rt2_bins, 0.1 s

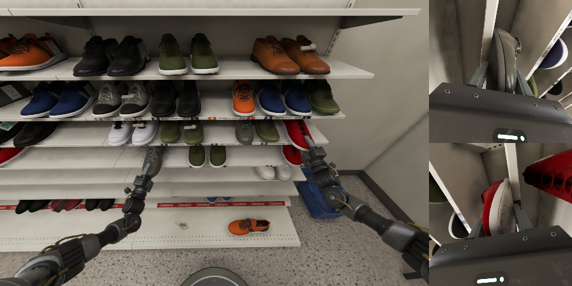R 683 -461 885, 99 3 13, 13 0 -99, 51. L 643 361 726, 98 -12 18, -17 2 98, 50. Base. Head 0 42. Camera 137 0 1374, 74 0 -67, 0 -100 0

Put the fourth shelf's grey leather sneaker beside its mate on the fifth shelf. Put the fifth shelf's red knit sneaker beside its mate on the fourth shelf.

0 109 127 128 128 128 128 159 109 128 129 129 128 128 162 128 128 128 128 128
